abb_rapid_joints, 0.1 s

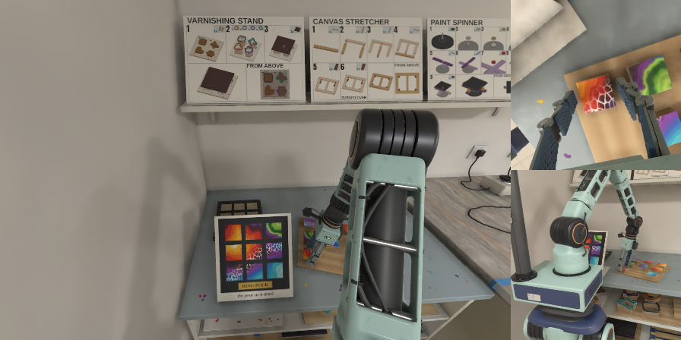R joints 21 36 -5 112 26 36 -115, 465 -131 921, 7 21 -98, 93 -37 -1, 68. Torso joints 426. Base. Camera 10 127 1586, 85 -8 -52, -9 -100 0
MoveAbsJ [20.6,36.2,-4.6,111.6,26.4,36.3,-114.6], vmax, fine, tool0;
g_MoveTo 67.7;
Set_torso [426.5];
Set_base [0.0,0.0,0.0];

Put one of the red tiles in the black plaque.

MoveAbsJ [20.8,36.4,-4.4,111.7,26.4,35.8,-114.6], vmax, fine, tool0;
Set_base [-0.1,-0.2,0.0];
